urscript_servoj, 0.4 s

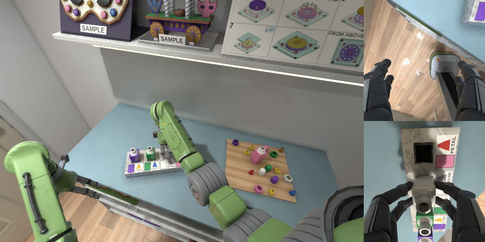R joints -20 21 44 41 131 134 -28, 583 -17 106, 0 0 -100, -100 4 0, 38, tips 18 -28 146, 18 26 146, -18 26 146, -18 -27 146. L joints 23 -39 95 62 72 -161 138, 396 334 166, 0 0 -100, 0 -100 0, 126, tips 18 74 147, 18 -74 147, -18 -74 147, -18 74 147. Torso joints 790. Base. Head -10 45. Camera 114 -13 769, 70 -12 -71, -17 -99 0
servoj([-0.3429, 0.3634, 0.7682, 0.7170, 2.2802, 2.3367, -0.4851]) # right
rq_move(178) # right
set_thumb([0.018, -0.028, 0.146]) # right
set_index([0.018, 0.026, 0.146]) # right
set_middle([-0.018, 0.026, 0.146]) # right
set_ring([-0.018, -0.027, 0.146]) # right
servoj([0.4088, -0.6783, 1.6513, 1.0758, 1.2491, -2.8112, 2.4104]) # left
rq_move(0) # left
set_thumb([0.018, 0.074, 0.147]) # left
set_index([0.018, -0.074, 0.147]) # left
set_middle([-0.018, -0.074, 0.147]) # left
set_ring([-0.018, 0.074, 0.147]) # left
set_torso([0.790])
set_base([0.000, 0.000, 0.0000])
set_head([-0.1734, 0.7844])

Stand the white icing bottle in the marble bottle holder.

servoj([-0.3428, 0.3655, 0.7254, 0.7311, 2.3130, 2.2872, -0.4521]) # right
rq_move(208) # right
set_thumb([0.018, -0.019, 0.144]) # right
set_index([0.018, 0.013, 0.142]) # right
set_middle([-0.018, 0.013, 0.142]) # right
set_ring([-0.018, -0.013, 0.142]) # right
set_base([0.000, 0.000, 0.0001])
